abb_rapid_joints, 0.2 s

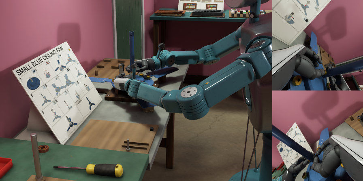R joints 67 32 -56 95 43 -20 106, 680 -8 104, 13 99 -10, 98 -15 -15, 2, tips 16 34 106, 18 57 109, 7 45 62. L joints 79 36 -70 81 133 -17 38, 695 37 99, -3 -100 4, -94 4 34, 17, tips 15 -31 124, 24 -63 125, 6 -63 126. Torso joints 97. Base. Camera 288 1520 616, 22 -91 -36, -97 -23 -2
T_ROB_R: MoveAbsJ [67.1,32.1,-56.0,95.3,42.7,-19.6,105.6], vmax, fine, tool0;
T_ROB_R: g_MoveTo 2.2;
T_ROB_R: Set_thumb [16.4,34.1,106.0];
T_ROB_R: Set_index [18.3,57.3,108.7];
T_ROB_R: Set_middle [6.6,45.3,62.4];
T_ROB_L: MoveAbsJ [79.3,36.4,-70.4,80.9,133.0,-16.5,38.4], vmax, fine, tool0;
T_ROB_L: g_MoveTo 16.7;
T_ROB_L: Set_thumb [14.7,-31.4,124.3];
T_ROB_L: Set_index [24.0,-62.8,125.4];
T_ROB_L: Set_middle [6.4,-63.4,125.6];
Set_torso [96.7];
Set_base [0.0,0.0,0.0];

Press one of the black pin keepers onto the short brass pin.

T_ROB_R: MoveAbsJ [67.4,32.8,-56.4,95.2,43.5,-19.2,105.3], vmax, fine, tool0;
T_ROB_R: g_MoveTo 0.0;
T_ROB_R: Set_thumb [20.2,51.9,95.3];
T_ROB_R: Set_index [22.9,38.8,95.9];
T_ROB_R: Set_middle [6.7,45.3,63.2];
T_ROB_L: MoveAbsJ [79.2,36.8,-70.3,80.9,132.9,-16.6,38.3], vmax, fine, tool0;
T_ROB_L: g_MoveTo 17.3;
T_ROB_L: Set_thumb [14.2,-30.3,124.6];
T_ROB_L: Set_index [24.0,-62.6,125.3];
T_ROB_L: Set_middle [6.2,-62.6,124.7];
Set_base [0.0,0.2,0.0];
